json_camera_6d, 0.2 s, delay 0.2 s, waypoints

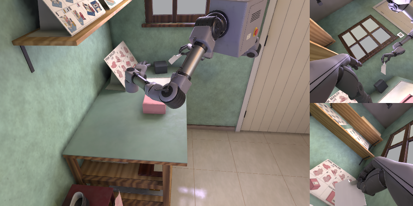R 208 -405 1640, -84 30 45, -49 -77 -42, 0, tips 15 44 123, 21 53 125, 5 52 124, -11 50 121, -29 51 110. L -52 -190 1296, 23 5 97, -14 99 -2, 96, tips 15 12 123, 26 -105 124, 5 -106 126, -16 -107 122, -40 -102 103. Base. Camera 1653, -4 -81 -58
{"right": {"position": [0.208, -0.405, 1.640], "rotation": [-0.220, 0.572, -0.791, -0.490, -0.765, -0.417], "gripper": 0.000, "thumb": [0.015, 0.044, 0.123], "index": [0.021, 0.053, 0.125], "middle": [0.005, 0.052, 0.124], "ring": [-0.011, 0.050, 0.121], "little": [-0.029, 0.051, 0.110]}, "left": {"position": [-0.052, -0.190, 1.296], "rotation": [0.962, 0.129, -0.239, -0.137, 0.990, -0.018], "gripper": 0.096, "thumb": [0.015, 0.012, 0.123], "index": [0.026, -0.105, 0.124], "middle": [0.005, -0.106, 0.126], "ring": [-0.016, -0.107, 0.122], "little": [-0.040, -0.102, 0.103]}, "base": [0.000, 0.000, 0.000]}

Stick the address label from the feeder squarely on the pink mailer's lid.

{"right": {"position": [0.207, -0.403, 1.640], "rotation": [-0.220, 0.568, -0.793, -0.489, -0.767, -0.415], "gripper": 0.000, "thumb": [0.018, 0.054, 0.119], "index": [0.020, 0.044, 0.121], "middle": [0.005, 0.049, 0.123], "ring": [-0.011, 0.050, 0.120], "little": [-0.029, 0.052, 0.109]}, "left": {"position": [-0.052, -0.188, 1.295], "rotation": [0.963, 0.129, -0.238, -0.137, 0.990, -0.019], "gripper": 0.096, "thumb": [0.015, 0.013, 0.123], "index": [0.026, -0.105, 0.125], "middle": [0.005, -0.106, 0.126], "ring": [-0.016, -0.107, 0.122], "little": [-0.040, -0.102, 0.103]}, "base": [-0.045, 0.087, -0.016]}
